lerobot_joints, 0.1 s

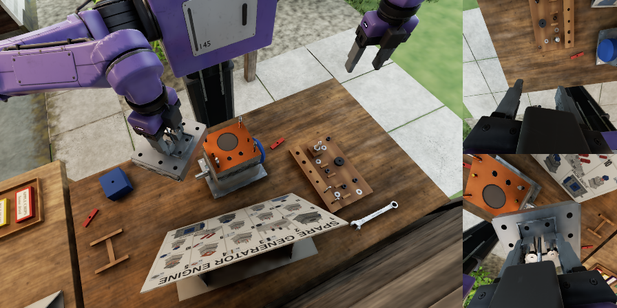R joints 120 73 80 132 -30 -121 58, 363 -245 1104, 0 0 -100, 68 -73 0, 55. L joints 123 72 78 125 -27 -125 77, 390 267 1126, 0 0 -100, -35 -94 0, 60. Torso joints 791. Base. Camera 673 -217 1539, -43 16 -89, 43 90 -4
{"right_j1.pos": 119.9, "right_j2.pos": 72.8, "right_j3.pos": 79.7, "right_j4.pos": 131.8, "right_j5.pos": -29.7, "right_j6.pos": -121.1, "right_j7.pos": 58.3, "right_grip.pos": 59, "left_j1.pos": 122.8, "left_j2.pos": 72.1, "left_j3.pos": 78.2, "left_j4.pos": 124.6, "left_j5.pos": -26.7, "left_j6.pos": -125.1, "left_j7.pos": 76.9, "left_grip.pos": 63, "t1.pos": 791.4, "forward.pos": 0.0, "left.pos": 0.0, "turn_left.pos": 0.0}

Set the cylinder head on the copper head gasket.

{"right_j1.pos": 122.4, "right_j2.pos": 67.6, "right_j3.pos": 78.1, "right_j4.pos": 130.6, "right_j5.pos": -29.0, "right_j6.pos": -118.1, "right_j7.pos": 71.2, "right_grip.pos": 48, "left_j1.pos": 122.8, "left_j2.pos": 72.4, "left_j3.pos": 78.2, "left_j4.pos": 124.9, "left_j5.pos": -26.7, "left_j6.pos": -125.1, "left_j7.pos": 76.9, "left_grip.pos": 63, "t1.pos": 791.8, "forward.pos": 0.0, "left.pos": 0.0, "turn_left.pos": 0.0}
